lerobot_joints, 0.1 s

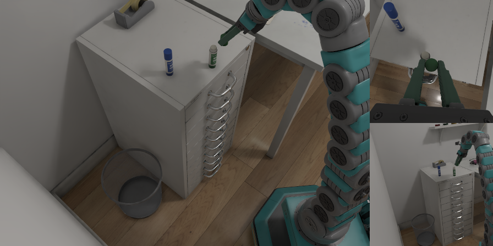R joints 68 5 -2 6 22 36 161, 375 -417 898, 44 -30 -85, -57 -82 0, 24. Torso joints 110. Camera 539 278 1546, -3 -54 -84, -100 8 -2
{"j1.pos": 68.4, "j2.pos": 5.5, "j3.pos": -2.4, "j4.pos": 6.3, "j5.pos": 21.8, "j6.pos": 36.1, "j7.pos": 161.2, "grip.pos": 30, "t1.pos": 109.9}

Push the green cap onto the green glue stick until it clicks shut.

{"j1.pos": 67.6, "j2.pos": 4.6, "j3.pos": -2.3, "j4.pos": 7.2, "j5.pos": 22.1, "j6.pos": 35.9, "j7.pos": 160.7, "grip.pos": 1, "t1.pos": 109.9}
